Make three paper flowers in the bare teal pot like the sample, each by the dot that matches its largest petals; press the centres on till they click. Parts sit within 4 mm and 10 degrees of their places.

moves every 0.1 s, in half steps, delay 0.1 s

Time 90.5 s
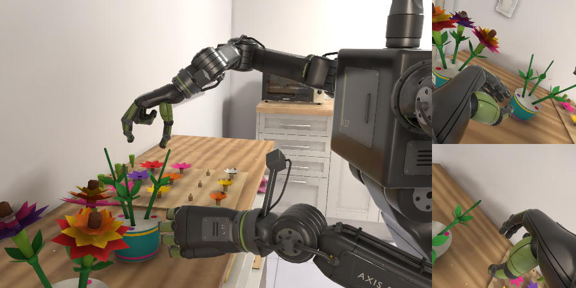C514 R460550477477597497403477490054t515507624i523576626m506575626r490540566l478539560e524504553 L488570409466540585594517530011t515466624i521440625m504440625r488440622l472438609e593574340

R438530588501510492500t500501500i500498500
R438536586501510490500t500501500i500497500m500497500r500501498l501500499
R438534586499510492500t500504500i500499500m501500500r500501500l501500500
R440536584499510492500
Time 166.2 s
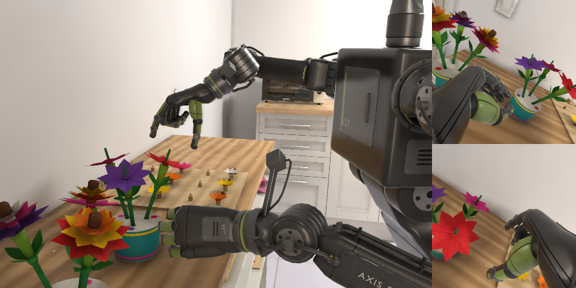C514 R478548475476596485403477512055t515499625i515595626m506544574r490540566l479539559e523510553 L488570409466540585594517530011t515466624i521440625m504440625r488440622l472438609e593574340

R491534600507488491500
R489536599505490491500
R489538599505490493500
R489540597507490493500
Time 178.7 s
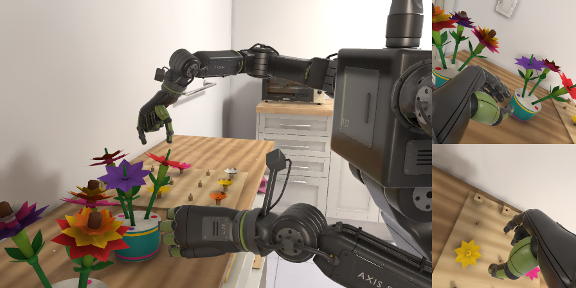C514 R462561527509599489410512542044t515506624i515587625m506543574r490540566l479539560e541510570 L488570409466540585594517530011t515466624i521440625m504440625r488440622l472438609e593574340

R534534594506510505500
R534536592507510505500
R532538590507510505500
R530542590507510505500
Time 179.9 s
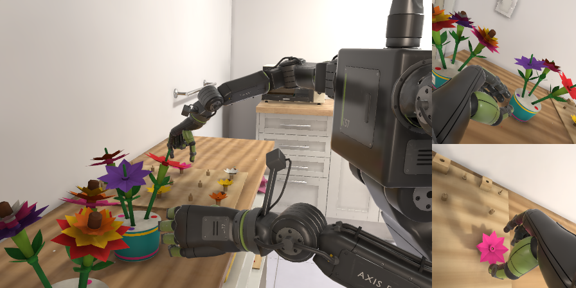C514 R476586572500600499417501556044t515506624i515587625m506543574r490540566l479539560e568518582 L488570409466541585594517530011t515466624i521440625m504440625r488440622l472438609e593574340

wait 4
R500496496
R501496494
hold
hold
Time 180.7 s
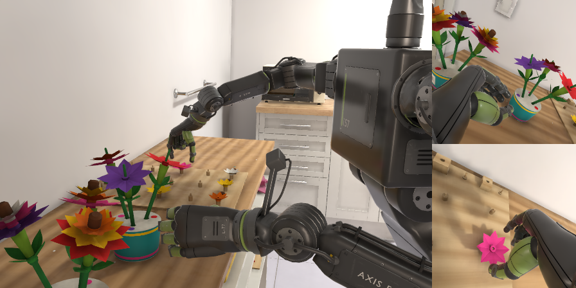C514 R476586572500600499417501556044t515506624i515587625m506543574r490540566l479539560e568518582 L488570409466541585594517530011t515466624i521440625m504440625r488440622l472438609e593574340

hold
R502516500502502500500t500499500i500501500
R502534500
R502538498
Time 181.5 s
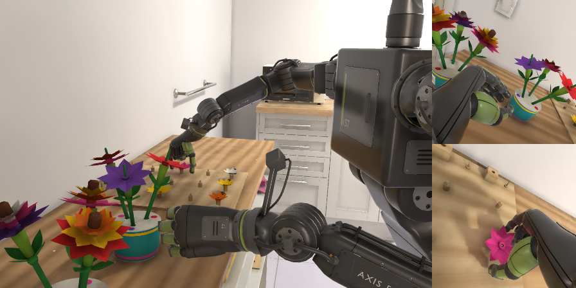C514 R476595572500600500418500557045t515505624i515588625m506543574r490540566l479539560e565519581 L488570409466541585594517530011t515466624i521440625m504440625r488440622l472438609e593574340

R502500498
hold
hold
Rt500512500i500488500
hold
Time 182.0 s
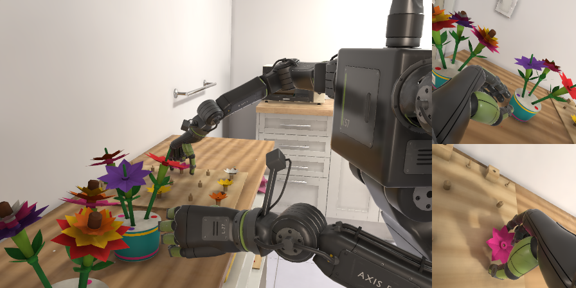C514 R476596572500600500418500557045t515506624i515588625m506543574r490540566l479539560e564519581 L488570409466541585594517530011t515466624i521440625m504440625r488440622l472438609e593574340

Rt500511500i500489500
Rt500502500i500498500r500500499l500500499
Rt500501500i500498500m500500498r500501498l500500498
Rt500498500m500501500r500500501l500500501
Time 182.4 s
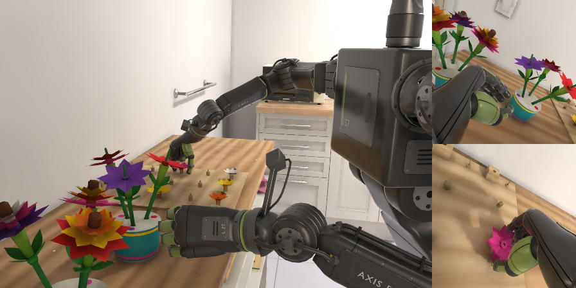C514 R476596572500600500418500557028t515517624i515576626m506543574r490540565l479539559e564519581 L488570409466541585594517530011t515466624i521440625m504440625r488440622l472438609e593574340

Rt500501500i500495500m500500499r500500499l501500500
Rt500502500m500500499l500500499
R502488500i500496500m500500498r500501498
R502472498t500504499i500496499m500500498r500501498l500500498
R502454486500496500500t500503500i500497500
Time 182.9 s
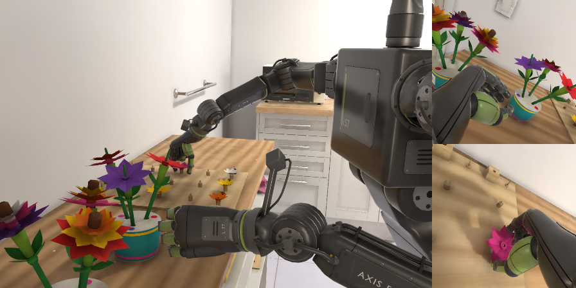C514 R476595572500600500418500557027t515516625i515573626m506543572r490540564l479539558e564519581 L488570409466541585594517530011t515466624i521440625m504440625r488440622l472438609e593574340

R498438464502488498500
R495428441504482496500t500502500i500499500
R493428423506478497500t500502500m500500501r500500501l500500501
R492432415506478497500
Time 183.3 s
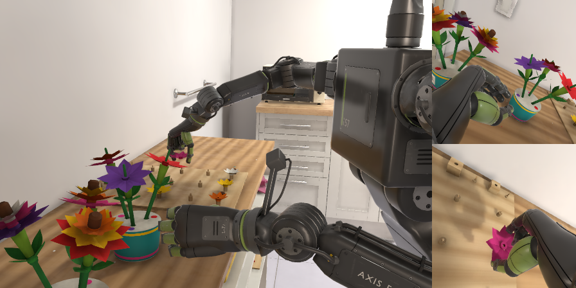C514 R475584565501600502414500550026t515517625i515573626m506543571r490541563l479539557e565518581 L488570409466541585594517530011t515466624i521440625m504440625r488440622l472438609e593574340

R492436411504478496500t500501500
R492440409505478494500m500500501
R492442409505478494500e450476480
R492444407504478496500r500499501e446468476
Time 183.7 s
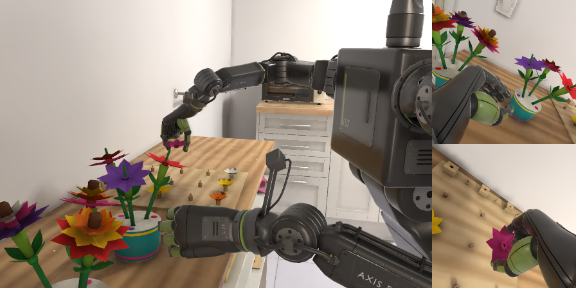C514 R473570547503600506407501536026t515517625i515573626m507543572r490541564l478539558e558515579 L488570409466541585594517530011t515466624i521440625m504440625r488440622l472438609e593574340

R493446405506478497500e439472469
R491450402506478497500e439474467
R491454400504478496500
R491456402504478496500
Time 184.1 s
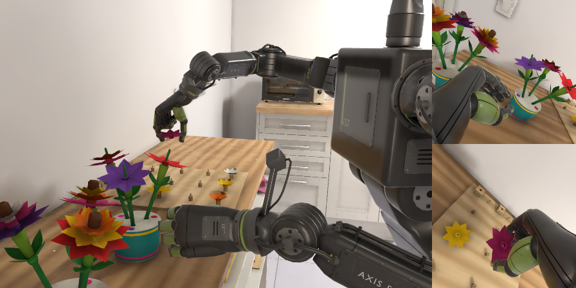C514 R471559526504599511402502520026t515517625i515573626m507543572r490540565l478539558e545509573 L488570409466540585594517530011t515466624i521440625m504440625r488440622l472438609e593574340

R491456400504478496500m500500501
R491458400504478496500
R491462398504478496500
R491464398504478496500
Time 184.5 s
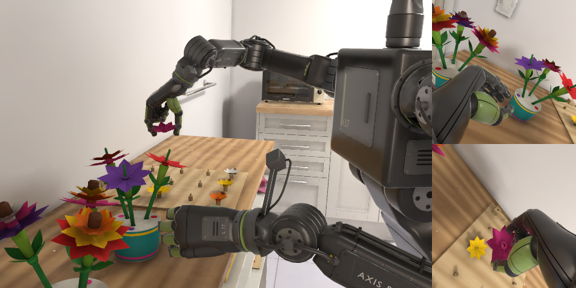C514 R469550505505599516400504504026t515517625i515573626m507543573r490540565l478539558e532503562 L488570409466540585594517530011t515466624i521440625m504440625r488440622l472438609e593574340

R491466398504478496500e448466426
R492468396504478496500
R492472396504478496500
R490476396504478496500
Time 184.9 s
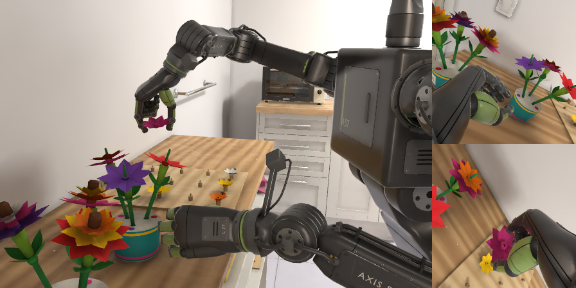C514 R467543482505598520401508487026t515517625i515573626m507543573r490540565l478539558e521496546 L488570409466540585594517530011t515466624i521440625m504440625r488440622l472438609e593574340

R490478396504478498500
R492480394504478498500
R492484396504478496500
R492490396504478496500
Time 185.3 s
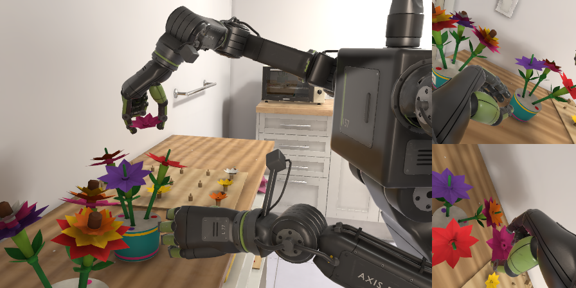C514 R464538460504597525405511472026t515517625i515573626m507543573r490540565l478539558e513493527 L488570409466540585594517530011t515466624i521440625m504440625r488440622l472438609e593574340

R490494394504478498500
R490502396502480498500
R491510400502480498500
R494518415502480498500
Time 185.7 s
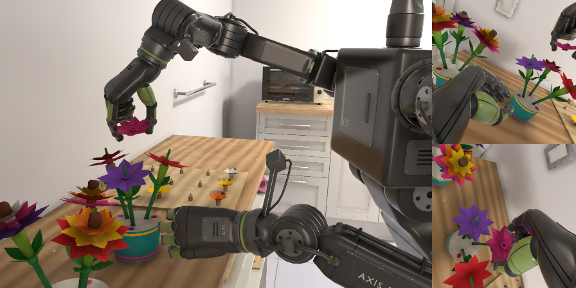C514 R462538436503596529411515458026t515517625i515573626m507543573r490540565l478539558e509493505 L488570409466540585594517530011t515466624i521440625m504440625r488440622l472438609e593574340

R495524437502484498500
R496528463502490500500
R499526488502492500500
R502518500
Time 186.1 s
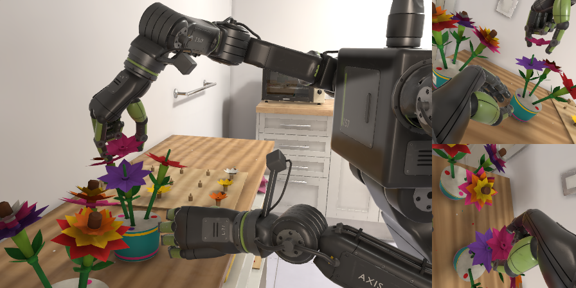C514 R460543422501595532417518448026t515517625i515573626m507543573r490540565l478539558e510497490 L488570409466540585594517530011t515466624i521440625m504440625r488440622l472438609e593574340

hold
hold
hold
hold
hold
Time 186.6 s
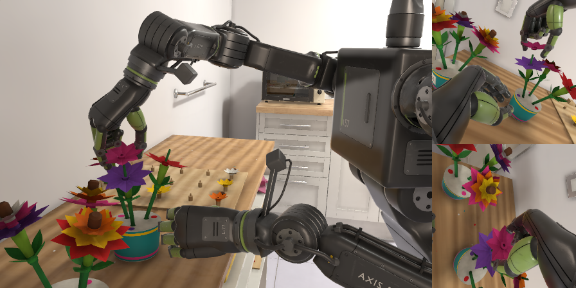C514 R460546421500595532418518446026t515517625i515573626m507543573r490540565l478539558e509498490 L488570409466540585594517530011t515466624i521440625m504440625r488440622l472438609e593574340

R502498504
R503498506
R503498506
hold
hold
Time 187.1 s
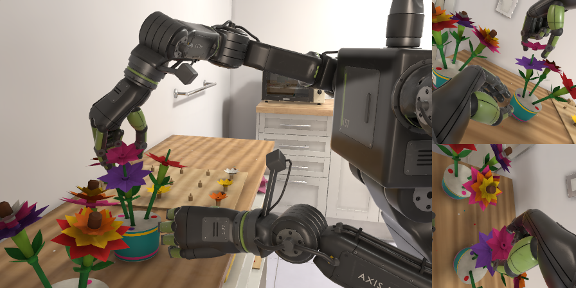C514 R460546422500595532418518446026t515517625i515573626m507543573r490540565l478539558e509498491 L488570409466540585594517530011t515466624i521440625m504440625r488440622l472438609e593574340

R502504504
R503510506502500500500
R503510508
R503506506
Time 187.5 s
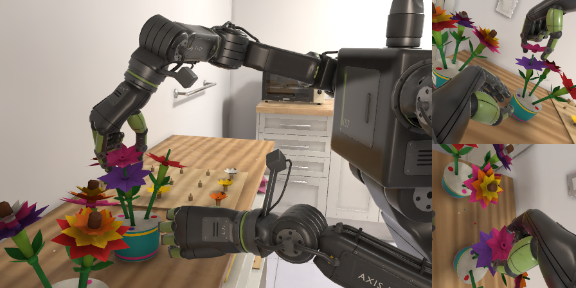C514 R460547422500594533418519446026t515517625i515573626m507543573r490540565l478539558e509498491 L488570409466540585594517530011t515466624i521440625m504440625r488440622l472438609e593574340

R501504506
R501506506
R503508506
R503510508
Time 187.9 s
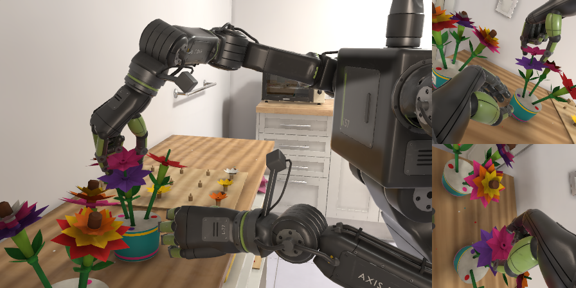C514 R460549423500594533418519446026t515517625i515573626m507543573r490540565l478539558e509499492 L488570409466540585594517530011t515466624i521440625m504440625r488440622l472438609e593574340

R503512508
R503510506
R504506504
R502500504
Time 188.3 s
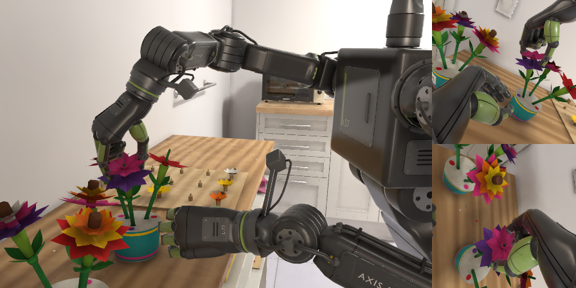C514 R460551424500594533418519446026t515517625i515573626m507543573r490540565l478539558e508500493 L488570409466540585594517530011t515466624i521440625m504440625r488440622l472438609e593574340

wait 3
Rt500501500i500499500
Rt500499500i500501500
Rt500496500i500504500
Rt500494500i500506500
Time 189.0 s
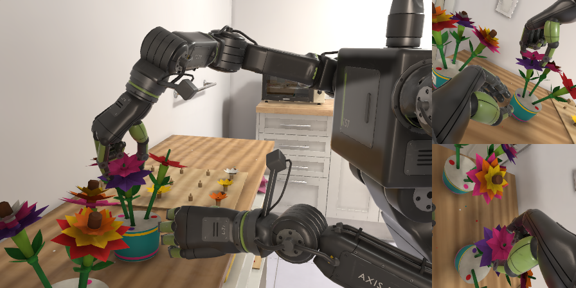C514 R460552424500594533418519447027t515516625i515574626m507543573r490540565l478539558e508500493 L488570409466540585594517530011t515466624i521440625m504440625r488440622l472438609e593574340

Rt500486500i500516500r500500501l500500501
Rt500485499i500517499m500500501
Rt500494500i500508500
R502494500t500502500i501500500l501500501
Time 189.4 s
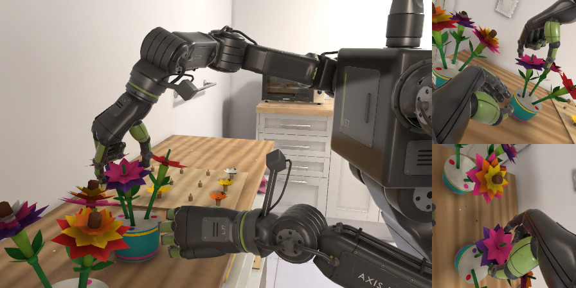C514 R460552424500594533418519447049t515502624i515590625m507543573r490540565l478539559e508500493 L488570409466540585594517530011t515466624i521440625m504440625r488440622l472438609e593574340

R502480496i500497500
R503462494i500498500
R503442510496504502500
R504434537494508501500
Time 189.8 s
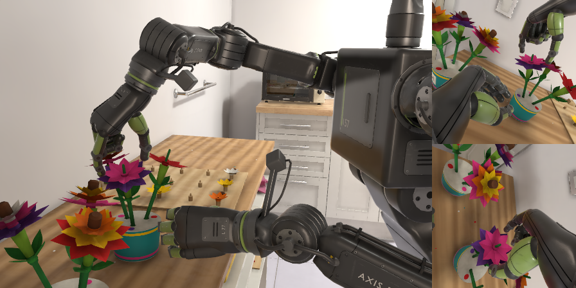C514 R460547423500594533418519447045t515505625i515588625m507543574r490540566l479539559e509499492 L488570409466540585594517530011t515466624i521440625m504440625r488440622l472438609e593574340

R504448575492510501500
R506470603492510501500
R507492618492512501500
R507506618490512501500
